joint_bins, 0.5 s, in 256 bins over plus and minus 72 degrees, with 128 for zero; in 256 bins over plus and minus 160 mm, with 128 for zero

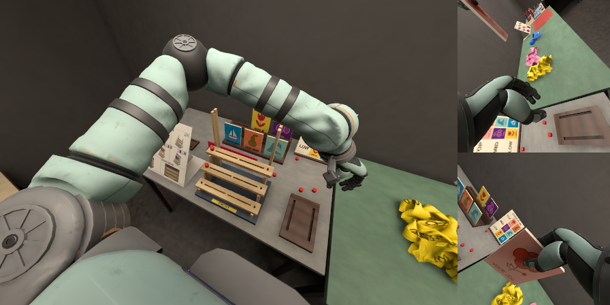R joints 69 99 -34 113 119 -80 48, 451 -327 500, 16 5 -99, 95 25 17, 3, tips 13 31 105, 21 46 106, 6 47 106. L joints 108 33 -93 103 96 -45 47, 407 -106 305, 0 0 -100, -43 90 0, 22, tips 13 -22 105, 20 -56 105, 5 -57 105. Torso joints 331. Base. Head 28 44. Camera 90 37 662, 60 34 -73, 47 -88 -2

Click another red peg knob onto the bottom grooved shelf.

128 128 128 128 128 128 128 0 128 128 128 128 128 128 128 128 128 128 128 128 128 128 128 128 69 128 128 128 128 128 128 128 128 128 128 128 128 128 128 128
